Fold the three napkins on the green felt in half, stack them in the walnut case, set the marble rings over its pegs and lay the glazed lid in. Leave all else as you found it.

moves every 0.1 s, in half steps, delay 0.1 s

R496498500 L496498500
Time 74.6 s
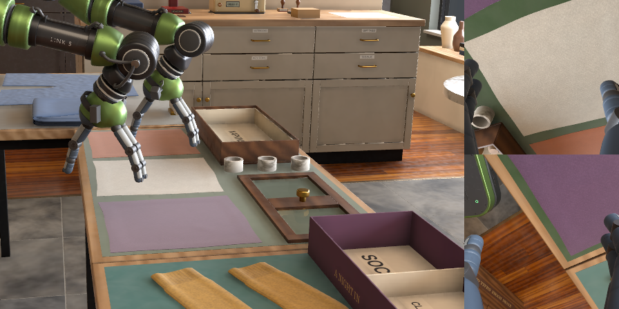C516 R439608605500600500597500477126t500425646i512574647m488574647e374523598 L462608673500600500403500523126t500575645i512426647m488426647e400522688

R496492500e506488499 L496492500e506486499
R496478500e506474499 L496478500e506474499
R498460500e506458499 L496458500e506458499
R496446500e504448500 L496444500e504448498
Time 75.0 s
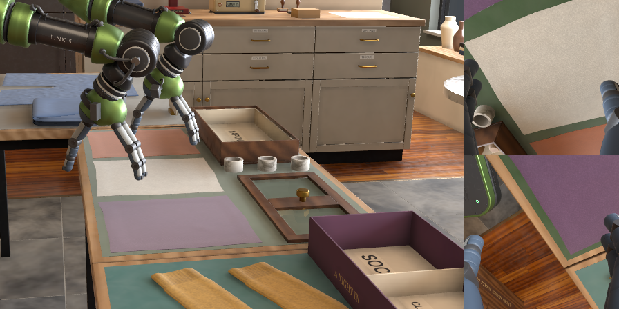C516 R439607605500600500597500477126t500425646i512574647m488574647e374522598 L462607673500600500403500523126t500575645i512426647m488426647e399521688

R496442500e504444500 L496440502e504444498
R494448499e508442499 L496448502e508440499
R496462500e510448499 L496462500e512446497
hold
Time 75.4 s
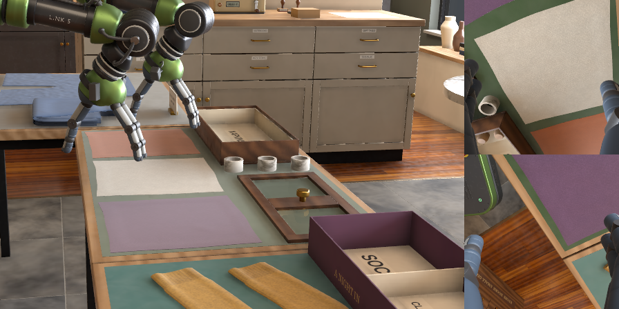C516 R439596605500600500597500477126t500425646i512574647m488574647e373514598 L461597674500600500403500523126t500575645i512426647m488426647e399513688

hold
R498498500
hold
hold
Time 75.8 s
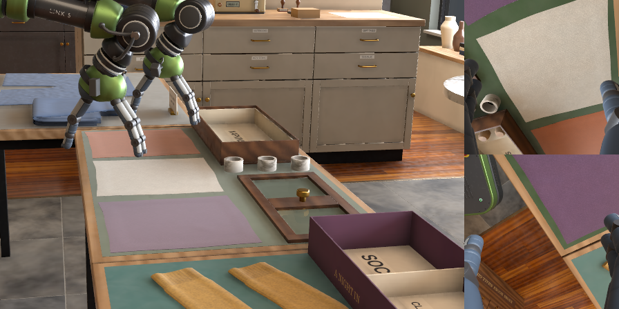C516 R439595605500600500597500477126t500425646i512574647m488574647e374511598 L462596673500600500403500523126t500575645i512426647m488426647e400509688

L496498502
B501500501
B505500504
B511500508
B518501512
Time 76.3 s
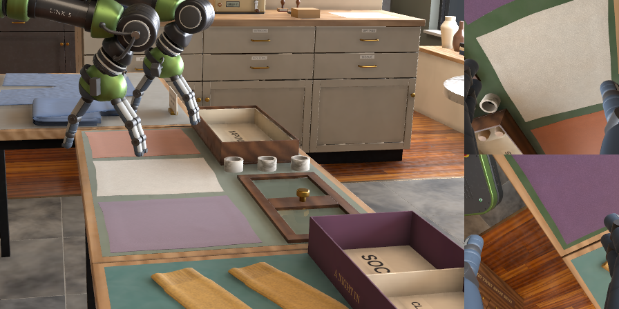C516 R439595606500600500597500477126t500425646i512574647m488574647e375511599 L462595674500600500403500523126t500575645i512426647m488426647e400509688

B524501516
B530502520
B535502524
B539502528
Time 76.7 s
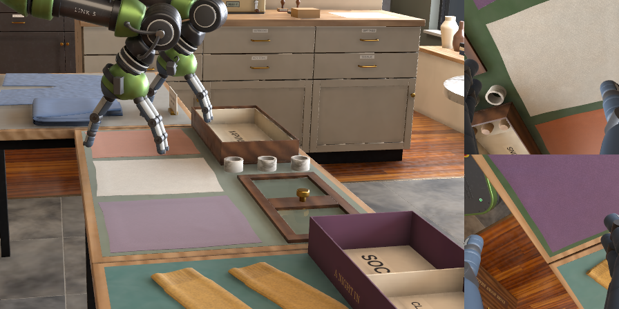C516 R451595610500600500598500482126t500425646i512574647m488574647e387510600 L470595679500600500402500518126t500575645i512426647m488426647e409508691

B542502531
B546503533
B549503534
B551503536
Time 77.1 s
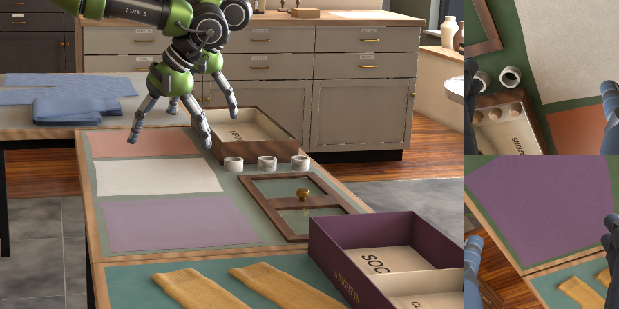C516 R469595619500600500599500489126t500425646i512574647m488574647e409511605 L483596690500600500401500511126t500575645i512426647m488426647e422509697

B552503537
B552503537
B551503536
B550503535
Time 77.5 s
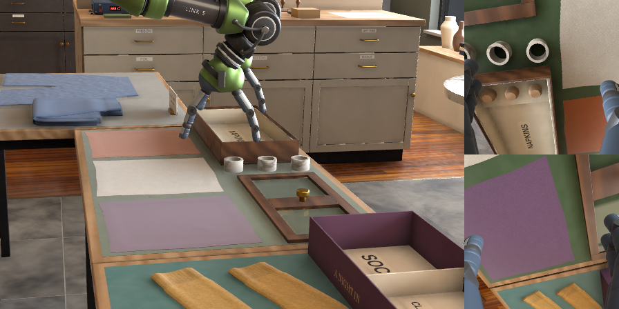C516 R497595636500600500600500501126t500425646i512574647m488574647e436511613 L502596708500600500400500499126t500575645i512426647m488426647e439509707

B548503534
B546503532
B542503530
B538502527
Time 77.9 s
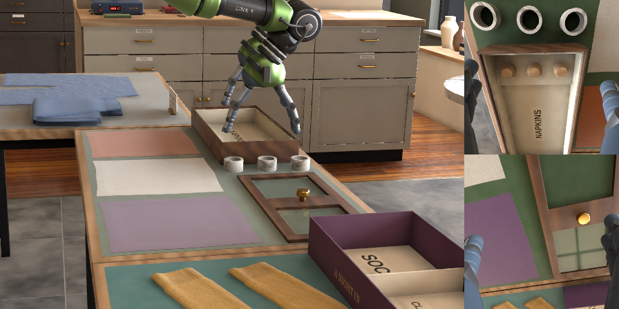C516 R518595653500600500599500511126t500425646i512574647m488574647e459511624 L516596724500600500401500489126t500575645i512426647m488426647e453509717

B533501523
B528501519
L493494496 B522501516
B516501512
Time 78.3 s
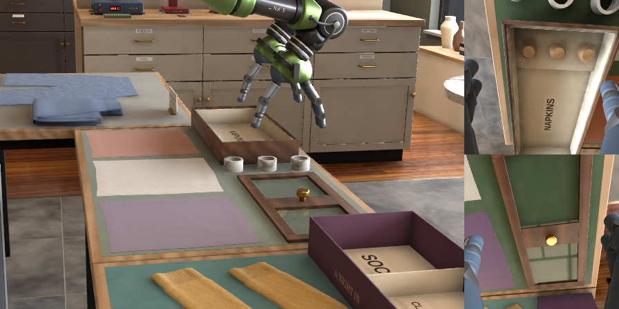C516 R533595666500600500598500518126t500425646i512574647m488574647e475511633 L526596737500600500402500482126t500575645i512426647m488426647e462509725

B509500507
hold
hold
hold
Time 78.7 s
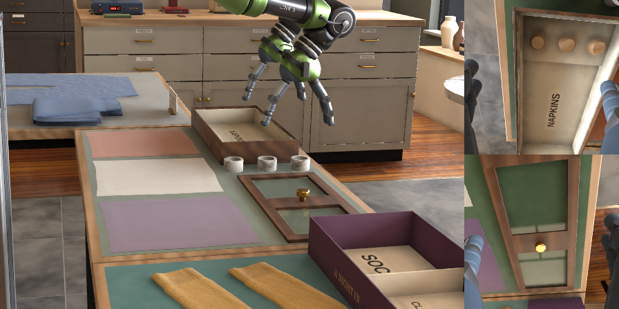C516 R537595670500600500598500521126t500425646i512574647m488574647e480511636 L528596741500600500402500479126t500575645i512426647m488426647e465510728

hold
hold
hold
hold
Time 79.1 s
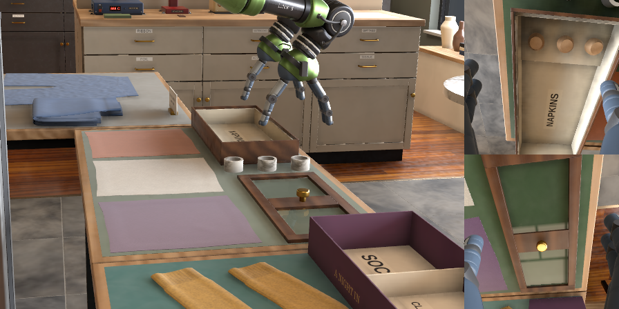C516 R536595670500600500598500521126t500425646i512574647m488574647e480511636 L527595741500600500402500479126t500575645i512426647m488426647e465509728

hold
hold
R496498495t500501500i500499500m500499500 L495496497t500499500i500501500m500501500
R497502489501500498500t500509500i500491500m500491500 L497500486t500491500i500509500m500509500
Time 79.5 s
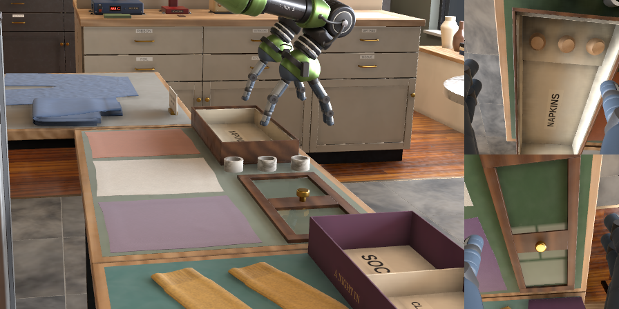C516 R536595670500600500598500521126t500425646i512574647m488574647e480511636 L528596741500600500402500479126t500575645i512426647m488426647e465509728

R497510477502500497500t500512500i500488500m500488500 L499504474501500498500t500488500i500512500m500512500
R496522456503500490500t500511500i500489500m500489500 L502512447503502495500t500489500i500511500m500511500
R496532432504500486500t500510499i500490499m500490499 L500520423504502493500t500489500i500511500m500511500
R491542410506502483500t500511500i500489500m500489500 L495526396505502491500t500489500i500511500m500511500
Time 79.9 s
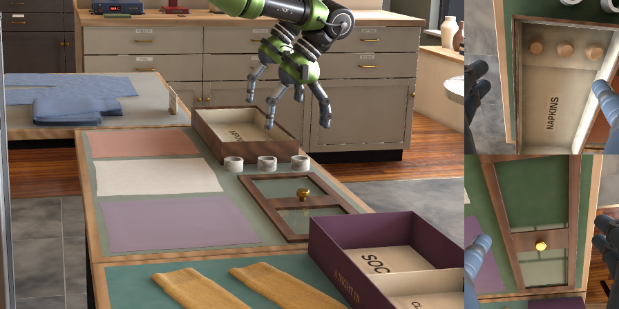C516 R537597667502600501598498521109t500436646i512562647m488562647e478514633 L528597737501600500402501479110t500564646i512437647m488437647e465510726

R486546396507502481500t500511500i500489500m500489500 L489530379505502491500t500489500i500511500m500511500
R478550389506500483500t500512500i500488500m500488500 L483532370505502491500t500489500i500511500m500511500
R473548390506500483500t500511500i500489500m500489500 L476532369503502490500t500489500i500511500m500511500
R466546393505500484500t500511500i500489500m500489500 L470530372502500492500t500489500i500511500m500511500
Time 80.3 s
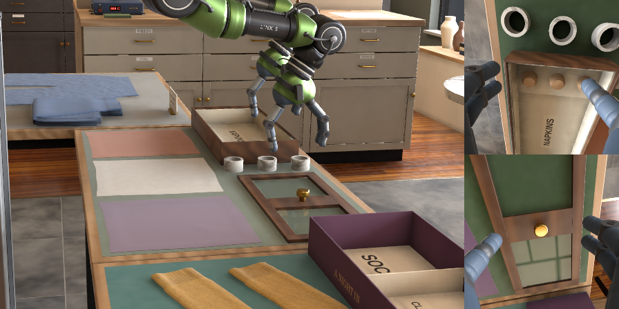C516 R535605650513599505597487520084t500449646i512550647m488550647e466524622 L527602718506600504402506481085t500552646i512450647m488450647e460515716

R461542395502500485500t500511500i500488500m500488500 L464530373501500491500t500489500i500511500m500511500
R453538397501500487500t500512500i500488500m500488500 L456528375501500491500t500489500i500512500m500512500
R447536398502500489500t500512500i500488500m500488500 L448528377500500493500t500488500i500512500m500512500
R440532403501500491500i500493500m500493500 L439526381500500493500t500488500i500512500m500512500
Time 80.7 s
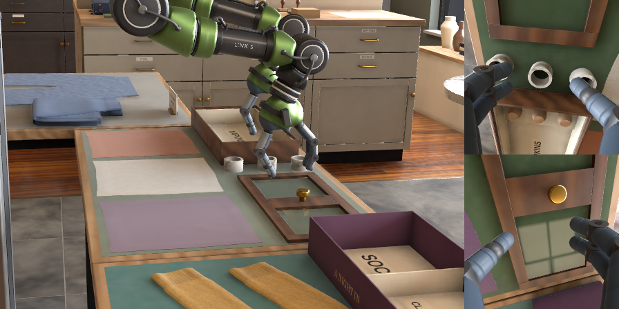C516 R529613631521597507596478519057t500462646i512536647m488536647e452532613 L522608695511599506402512481059t500539646i512462647m488462647e452520707

R436528405500500493500t500509498i500493499m500493499 L434524385t500491498i500507499m500507499
R430522411t500503500i500497500m500497500 L426522390499498495500t500497500i500503500m500503500
R425518415t500509498i500493499m500493499 L422520394t500492498i500506499m500506499
R419516421498498499500t500520494i500484496m500484496 L413520401498498496500t500483495i500514497m500514497
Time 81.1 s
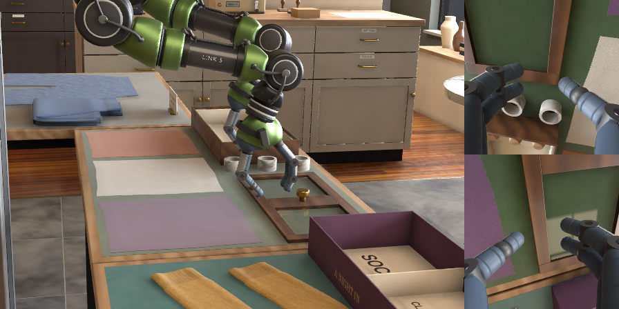C516 R520618616525596508594473519040t500472645i512528647m488528647e438535607 L513612677514599506403515481038t500527645i512473647m488473647e443525700

R415512425497498501500t500505499i500496499m500496499 L406520404t500496499i500504499m500504499
R409506431496498502500t500494502i500503501m500503501 L399518411497498498500t500505502i500497501m500497501
R406502436494500506500 L396516416t500510503
R404498442495498509500 L391512422496498500500
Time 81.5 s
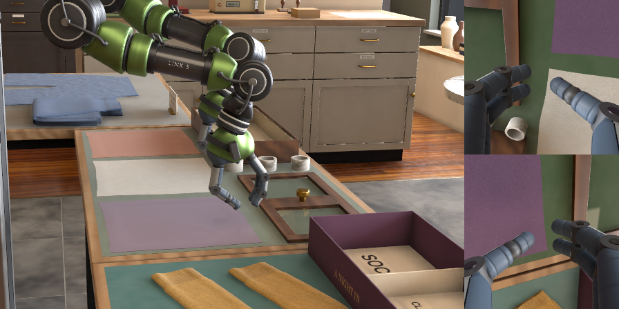C516 R504621600525596508594474520023t500481643i512521645m488521645e424536606 L495616657516599506403517480024t500520644i512479645m488479645e432529697

R403494448495498511500 L388512430
R408490458494498513500 L393510442496498502500
R417488466494500513500 L404508454
R439490477495500509500 L427504470496498502500
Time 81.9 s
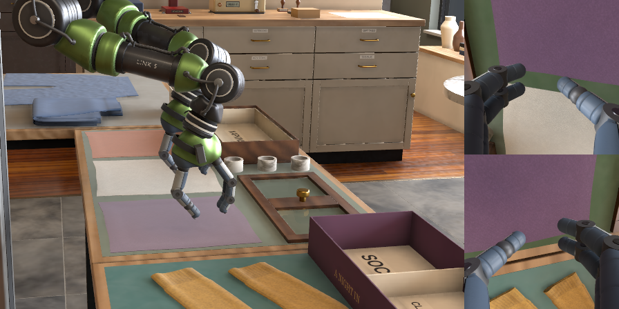C516 R487620590519598506595480522035t500473646i512525647m488525647e413536608 L476618644516599505404517479034t500526645i512475647m488475647e421533697

R459492487496500507500 L450502482
R478496494 L475500492
L489500495
hold
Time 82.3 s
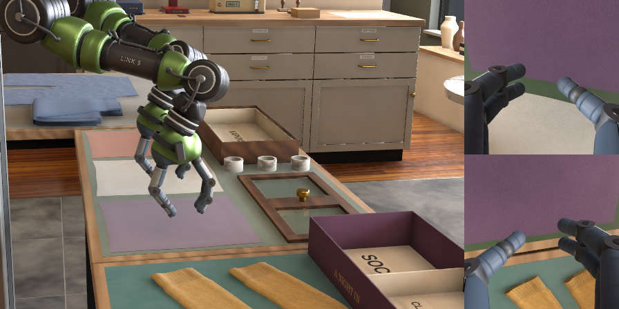C516 R479619587515599503596485523035t500473646i512525647m488525647e408535610 L466619639515599504404516478034t500526645i512475647m488475647e416534699

hold
hold
hold
hold
R496498502 L496498502
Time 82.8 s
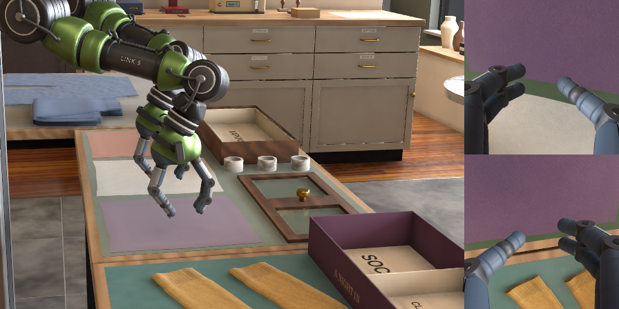C516 R479619587515599503596485523035t500473646i512525647m488525647e408535610 L466619639515599503404515477034t500526645i512475647m488475647e416534699

hold
R496498502
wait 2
R497504501501500503500 L499506502501500503500
R498514503499500506500 L499514502499500506500
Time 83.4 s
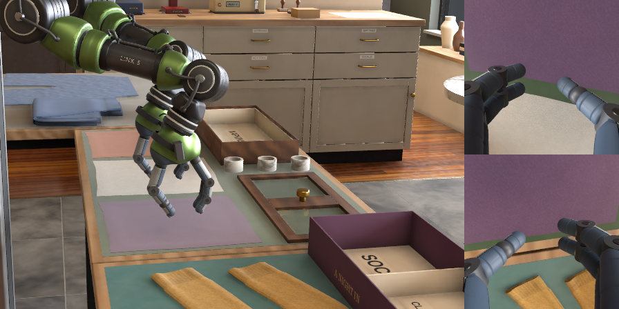C516 R478619587515599503596485523035t500473646i512525647m488525647e407535610 L466619639515599504404515478034t500526645i512475647m488475647e416534699

R500530504498500511500 L501532503497500512500
R501544505496500514500 L502544504495498516500
R501552503497500517500 L502552504496500519500
R501550503495500516500 L502550504495500516500
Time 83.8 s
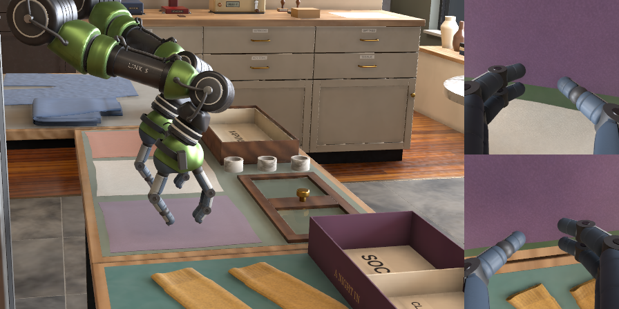C516 R478625588508600502597492523035t500473646i512525647m488525647e412536609 L466625640507600502403508477034t500526645i512475647m488475647e420533696

R499542502497500512500 L501542503497500512500
R499534502 L498534503
R496524502 L496522502
R497514501499500502500 L496516502499500502500
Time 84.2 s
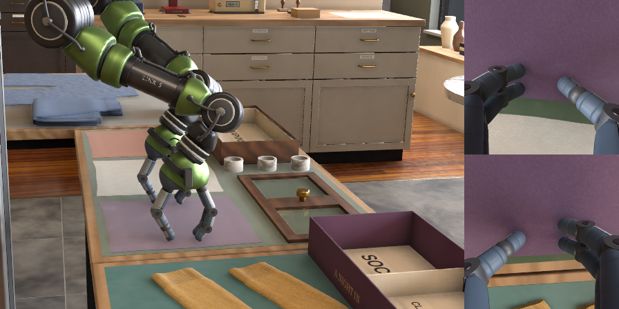C516 R478632588501600501597499523035t500473646i512525647m488525647e419536607 L466632640500600501403500477035t500526645i512475647m488475647e427529691

R496510502
hold
hold
hold
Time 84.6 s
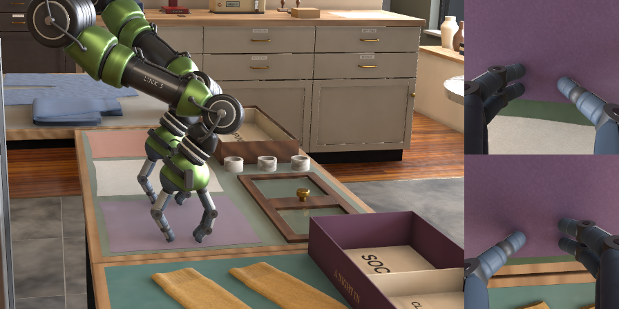C516 R478632588500600500597500523035t500473645i512526646m488526646e421536606 L466633640500600500403500477035t500526645i512475646m488475646e429528690

Rt500505500i500495500m500495500 Lt500496500i500505500m500504500
hold
Rt500500501
Rt500499500i500495500m500495500 Lt500501500i500505500m500504500
Ri500495500m500495500 Lm500504500
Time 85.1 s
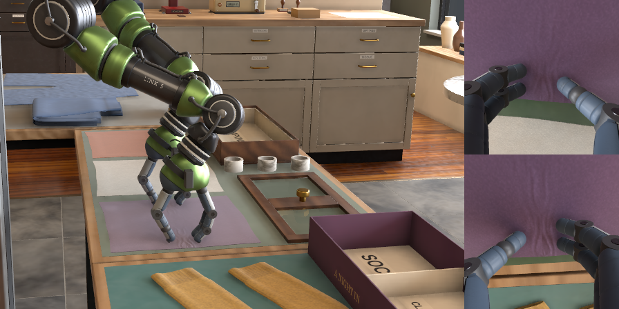C516 R478632588500600500597500523032t500474646i512523646m488523646e421536606 L466633640500600500403500477032t500525645i512476646m488476646e429529690

Ri500495500 Li500500501m500504500
Ri500495500m500495500 Li500499500m500504500
Ri500495500m500495500 Lm500504500
Ri500495500 Lt500501500i500499500m500499500
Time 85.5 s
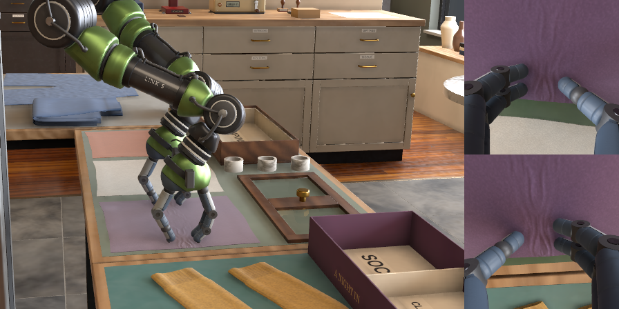C516 R479632588500600500597500523031t500472645i512520647m488520647e421536606 L467633640500600500403500477032t500527645i512477646m488477646e429529690

Rt500500501i500495500m500495500 Lt500495499i500504499m500504499
Rt500500501i500495500m500495500 Lt500489497i500509498m500508498
Ri500500499m500495500 Lt500485496i500512497m500512497
Ri500501500m500495500
Rm500495500 Lt500492497i500509498m500509498
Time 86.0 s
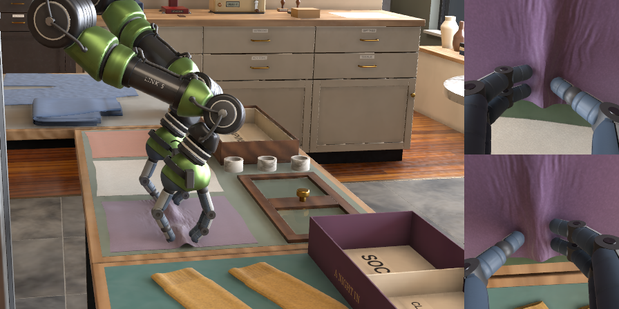C516 R479632588500600500597500523027t500472646i512517646m488517647e421536606 L467633640500600500403500477015t500516642i512484644m488484644e429529690

Rt500506498i500496499m500496498 Lt500495499i500507499m500507499
Rt500512496i500491497m500492497 Lt500496500i500506500m500506500
Rt500517495i500487496m500489496 Lt500497500i500505500m500505500
Rt500513496 Lt500496500i500505500m500504500
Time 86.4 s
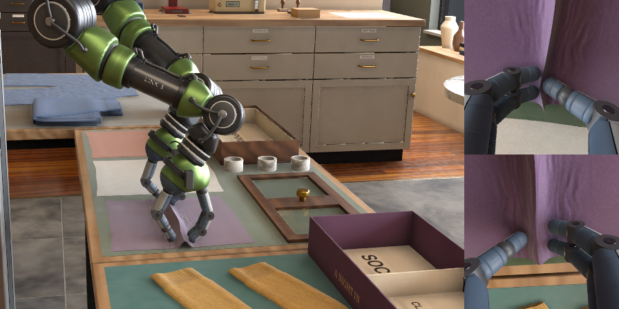C516 R478633588500600500597500523018t500478644i512513645m488512645e421537606 L467633640500600500403500477001t500509641i512491643m488491643e429528690

Rt500509498i500492498m500493498 Lt500496499i500505499m500504499
Rt500505499i500494499m500494499 Li500505499m500504499
Rt500504499i500495499m500495499 Lt500495499i500506499m500505499
Rt500504499m500495499
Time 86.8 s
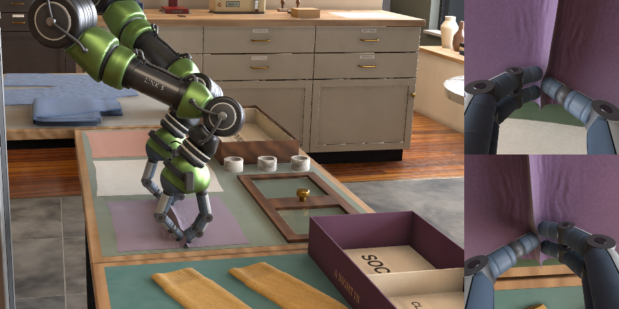C516 R479633588500600500597500523000t500489641i512504643m488504643e421536606 L467633640500600500403500477000t500509641i512493643m488493643e429529690

Rt500504499i500496499m500495499 Lm500505499
R497502501 Lt500494498m500506499
R497496501501500498500t500505499i500496499m500495499 L496500502501500498500i500507498
R497488501502500497500i500496499 L496492502502500497500
R499472502502500492500m500495499 L496474502502500492500t500493497m500506498
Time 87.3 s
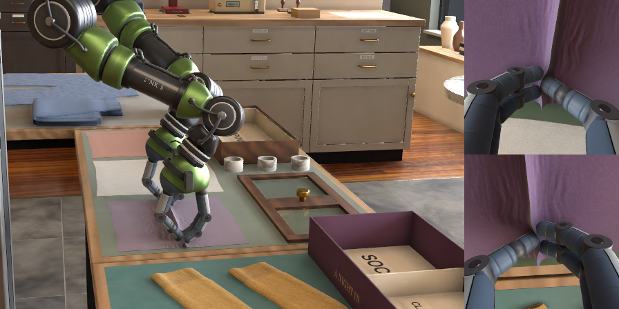C516 R478633588501600500597499523000t500489642i512503643m488503643e421536606 L467633640500600500403500477000t500508642i512494644m488494644e429529690

R502450501504500486500t500506498i500495498m500494498 L501450503503500488500i500507498m500506498
R508430502505500480500 L506430506504500481500
R513416506506500475500t500507498m500494498 L514416508507500474500t500493497m500507497
R528404508505500468500i500494498 L524406510508500467500t500492497
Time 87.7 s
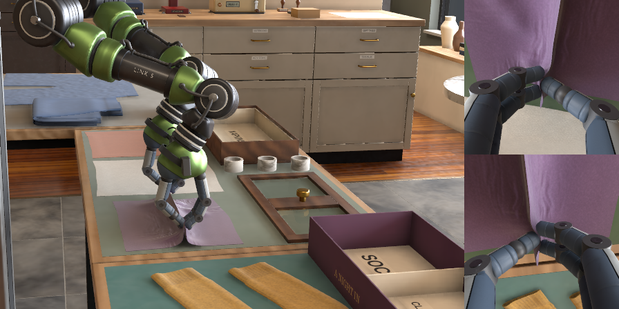C516 R480624588509600503597490523000t500489642i512503643m488502644e414536608 L468624640508600502403509477000t500508642i512495645m488494644e422532695

R539396509508500463500 L538398511509500461500i500507497
R549394516509500459500t500507497m500493497 L549394516509500459500
R555396524510502457500t500508497i500493498 L555396524509502459500
R559404538509504459500 L560404541509504461500
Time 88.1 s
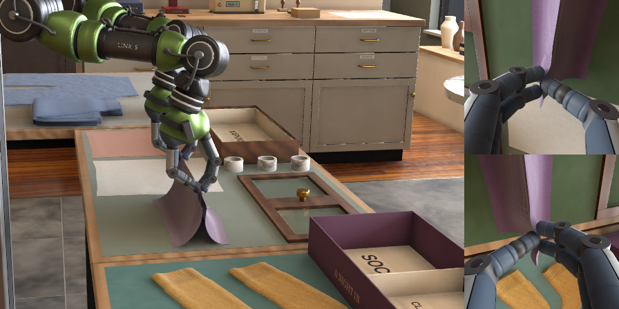C516 R487606590531595507592468522000t500489643i512502644m488502644e405535611 L475606642531595507408532478000t500508642i512495645m488495644e414535701

R562416556508506463500i500493497m500492497 L563418559508506463500
R562430575506508466500i500493497 L566434577508508467500
R564444590506510471500t500509496 L568444593506510471500
R565454600505512473500 L571454604507512474500
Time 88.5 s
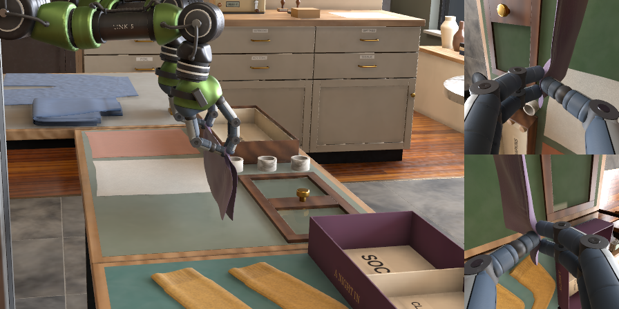C516 R497593598549587510585450517000t500489643i512502645m488502645e400533610 L486593651549587509415550483000t500508642i512495645m488495644e409536706

R568460604506512475500 L571460606506512475500
R570468605504510479500 L573468607506508478500
R571476606503506483500 L573478607504506481500
R572484609504502486500 L576486609504504486500
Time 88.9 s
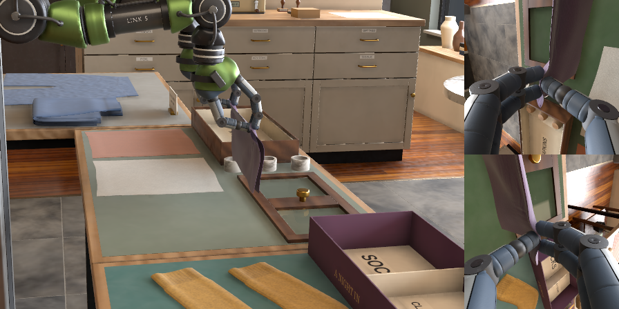C516 R511585618563577507577437510000t500489643i512502645m488502645e403534604 L501585671563578508423563490000t500508643i512494645m488495644e405536711

R572492609503500488500 L578492610502502489500
R572496609503500490500 L577496612502500489500
R572498609502500492500 L577496612501498491500
R572496609502500492500 L577498612502498492500
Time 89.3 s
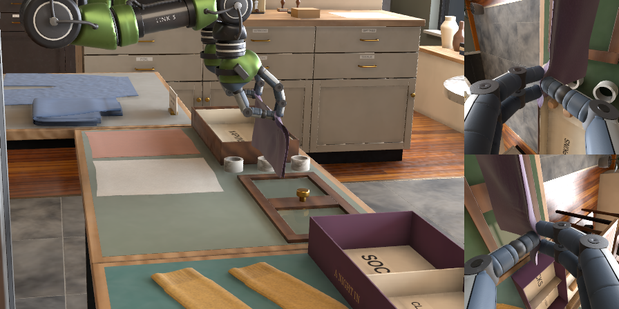C516 R524583637568573508572431508000t500489643i512502645m488502645e416536603 L515584690568573507427568492000t500508643i512494645m488495644e406536712

R572496609501500491500 L578496610502498492500
R572496609501500491500 L578498610503500490500
R572498609501500491500 L578496610502500489500
R570498608500500493500 L577498612501500491500
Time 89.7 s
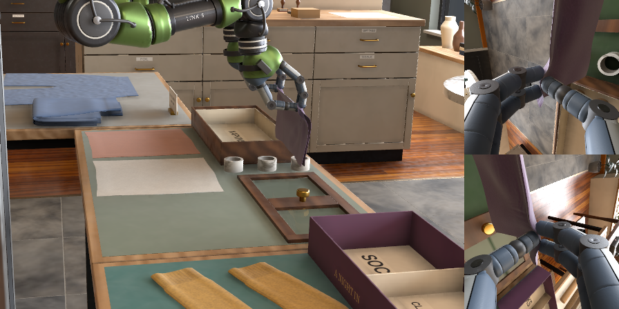C516 R537583656572569508569428508000t500489643i512502645m488502645e431536610 L528583709571570508431572492000t500508643i512494645m488495644e414535713

R570498605500500493500 L576498609501498491500
R569500602501500494500 L574500606501498491500
R565502598501500494500 L572502602502498492500
R560504590501500494500 L567504594501500494500
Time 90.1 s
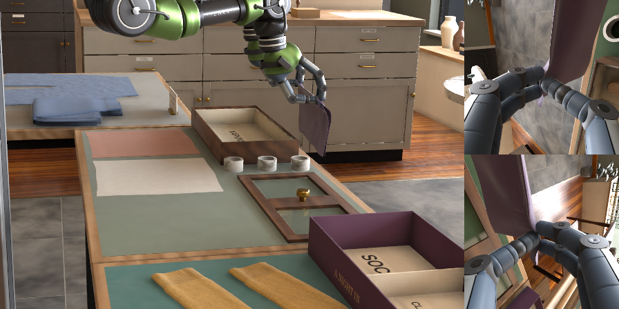C516 R549582675575566508565425507000t500489643i512502645m488502645e446532621 L542583728575566508434575492000t500508643i512494645m488495644e424533716

R555506583501500494500 L562506587501500494500
R548506571500498496500 L553506574501500494500
R539504556500498496500 L543504561
R529502541 L531502545500498496500
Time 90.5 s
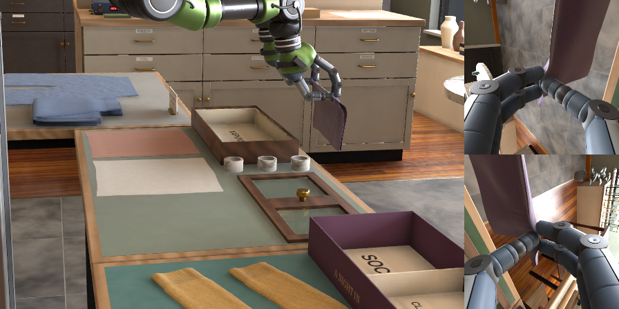C516 R559583689577563509563422507000t500489643i512502645m488502645e458526632 L553585743577563508437577493000t500508643i512494645m488495644e435530721

R517502526 L522500530
R511502513 L513500517
hold
R501500498
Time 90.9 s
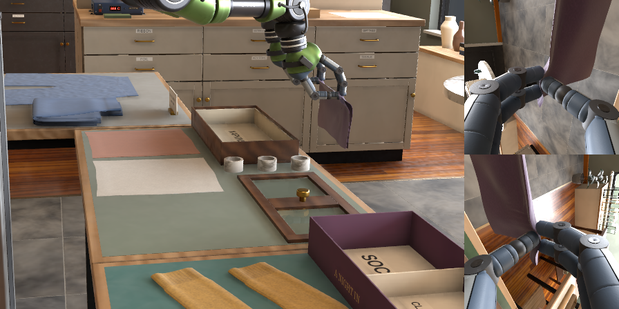C516 R563584695578562510562422507000t500489643i512502645m488502645e463522637 L556585748578563509438578493000t500508643i512494645m488495644e440527724

hold
hold
hold
B500504501
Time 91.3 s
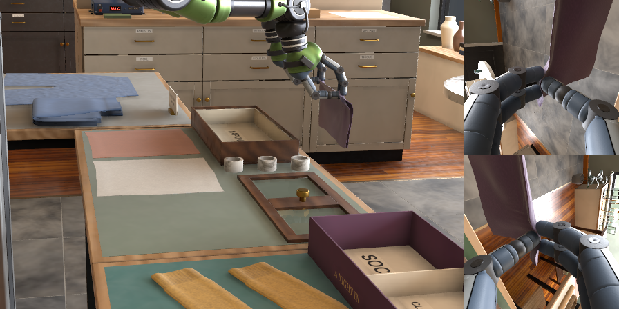C516 R563583695578562510562422507000t500489643i512502645m488502645e463521638 L556585749578562509438578493000t500508643i512494645m488495644e440527724

B501513503
R497502498498502499500 B501526507
R496502502 B501537510
B501546512
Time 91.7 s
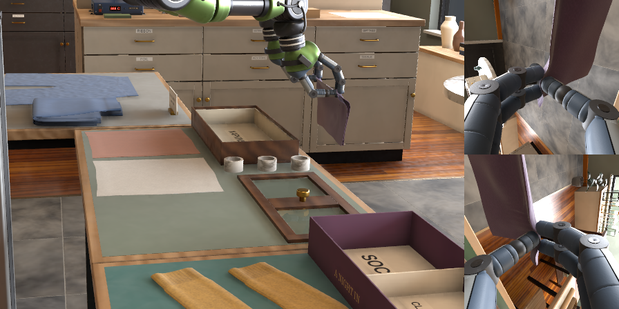C516 R562584703578562511562422507000t500489643i512502645m488502645e463521644 L554585756577563511438578493000t500508643i512494645m488495644e439527730

B501553513
B501558515
B502558515
B502556515
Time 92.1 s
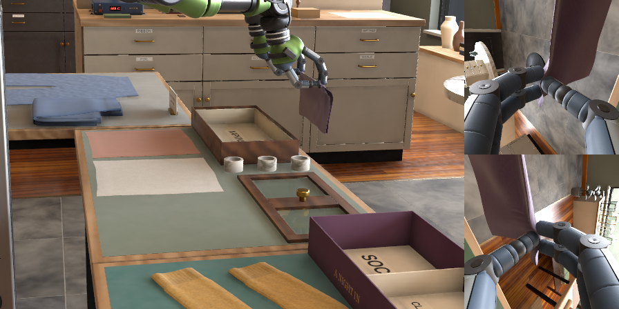C516 R555584734577562513561421510000t500489643i512502645m488502645e459521668 L545585787577562513438578489000t500508643i512494645m488495644e432527753

B501551513
B501544512
B501534509
R498500489 B501524507
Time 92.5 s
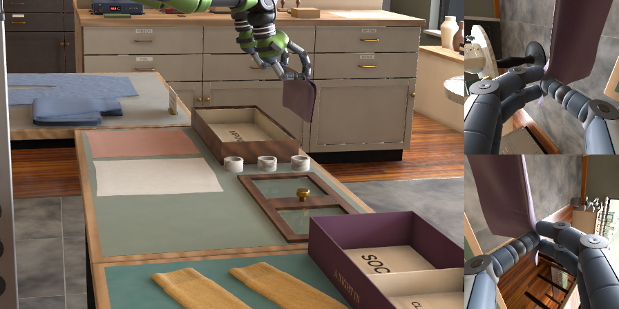C516 R548584761577562516560421513000t500489643i512502645m488502645e454522692 L536585814576562516439578487000t500508643i512494645m488495644e424527776

B500512503
hold
hold
hold
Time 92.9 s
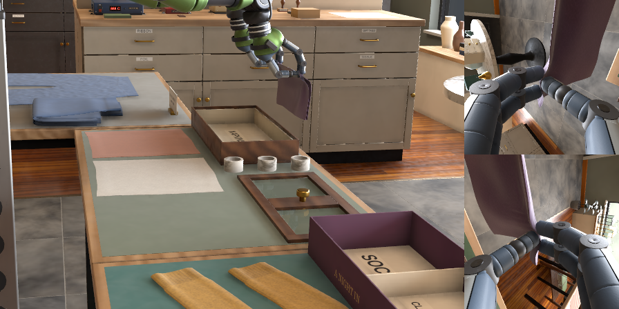C516 R546583766577562517560421513000t500489643i512502645m488502645e452522699 L534585819576562517439578487000t500508643i512494645m488495644e421527783

hold
hold
hold
hold
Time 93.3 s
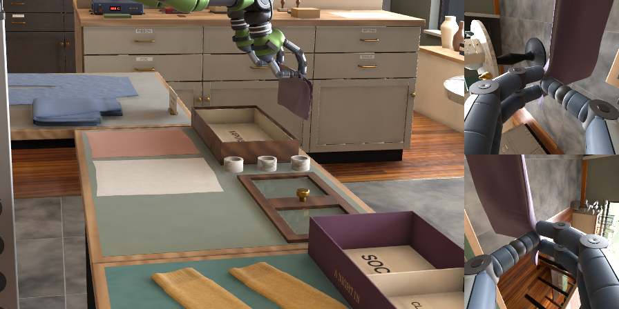C516 R546583765577562517561421513000t500489643i512502645m488502645e452521699 L534585818576562517439578487000t500508643i512494645m488495644e421527782

hold
hold
R499498494500500500500
L498498496
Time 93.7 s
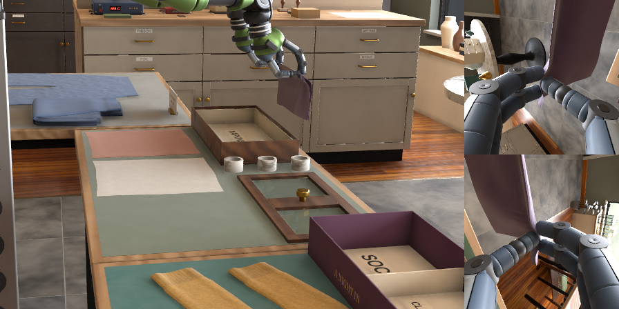C516 R546583766577562517560421513000t500489643i512502645m488502645e452521699 L534585819576562517439578487000t500508643i512494645m488495644e421527783

L498498499
hold
hold
hold
